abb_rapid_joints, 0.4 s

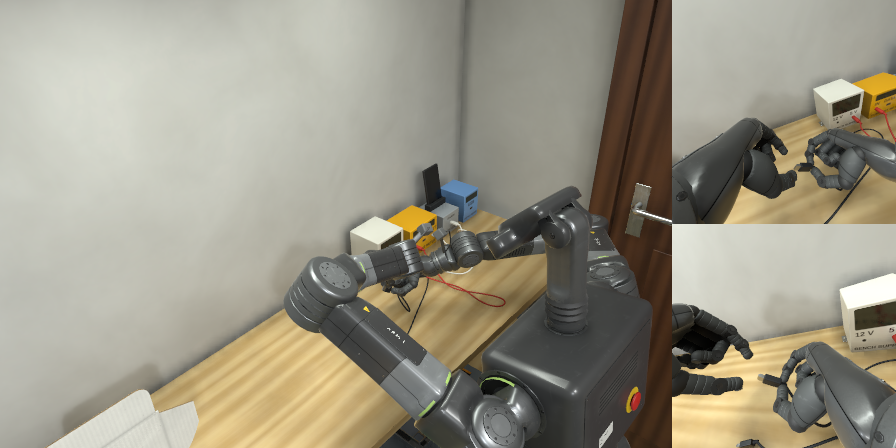R joints 75 60 -75 115 62 -28 90, 524 -98 101, 3 85 -52, 100 -7 -4, 0, tips 18 36 107, 21 54 109, 6 45 63, -10 42 56, -22 42 51. L joints 131 15 -115 109 63 -56 120, 516 -65 166, 16 -35 -92, -99 -7 -15, 14, tips 15 -27 124, 15 -68 125, 6 -43 74, -10 -40 66, -21 -39 60. Torso joints 208. Base. Camera -257 757 1012, 64 -57 -52, -70 -71 -7
T_ROB_R: MoveAbsJ [75.1,59.8,-75.4,115.1,61.9,-28.0,89.8], vmax, fine, tool0;
T_ROB_R: g_MoveTo 0.0;
T_ROB_R: Set_thumb [18.0,35.7,106.8];
T_ROB_R: Set_index [20.6,53.8,108.9];
T_ROB_R: Set_middle [6.5,44.8,62.5];
T_ROB_R: Set_ring [-10.5,41.9,56.2];
T_ROB_R: Set_little [-22.0,41.9,51.0];
T_ROB_L: MoveAbsJ [130.9,14.6,-114.7,108.9,62.6,-55.7,119.6], vmax, fine, tool0;
T_ROB_L: g_MoveTo 13.9;
T_ROB_L: Set_thumb [14.7,-26.7,124.1];
T_ROB_L: Set_index [15.1,-68.0,124.8];
T_ROB_L: Set_middle [5.9,-43.1,73.9];
T_ROB_L: Set_ring [-9.7,-40.1,65.9];
T_ROB_L: Set_little [-21.5,-39.2,59.7];
Set_torso [208.4];
Set_base [0.0,0.0,0.0];

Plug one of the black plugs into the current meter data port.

T_ROB_R: MoveAbsJ [75.1,59.6,-75.3,115.1,61.6,-28.1,90.0], vmax, fine, tool0;
T_ROB_R: Set_thumb [18.6,43.4,102.7];
T_ROB_R: Set_index [20.7,45.8,104.0];
T_ROB_R: Set_middle [6.5,44.9,62.5];
T_ROB_R: Set_ring [-10.7,42.1,56.1];
T_ROB_R: Set_little [-21.6,41.9,50.8];
T_ROB_L: MoveAbsJ [130.3,14.3,-114.9,108.7,61.7,-55.7,120.1], vmax, fine, tool0;
T_ROB_L: g_MoveTo 14.2;
T_ROB_L: Set_thumb [14.7,-26.0,124.1];
T_ROB_L: Set_index [14.4,-68.1,124.8];
T_ROB_L: Set_middle [5.7,-43.3,74.3];
T_ROB_L: Set_ring [-9.8,-40.3,65.9];
T_ROB_L: Set_little [-21.4,-39.4,59.4];
